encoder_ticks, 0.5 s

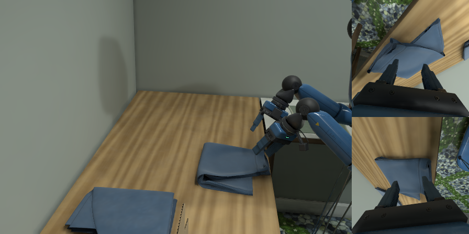R joints -9 -14 136 14 -90 -82, 418 -107 883, 47 32 -82, -87 -1 -50, 60. L joints -34 -11 134 -12 -91 -25, 416 49 885, 55 -11 -83, 70 60 39, 60. Torso joints 628. Base. Camera 546 1280 1546, 14 -90 -40, -99 -16 1
1942,1886,3596,2205,1026,1112,60,1665,1926,3568,1907,1017,1761,60,628,0,0,2048

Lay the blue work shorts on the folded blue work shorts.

1959,1959,3547,2214,973,1111,60,1709,1995,3528,1898,942,1920,60,628,0,0,2048
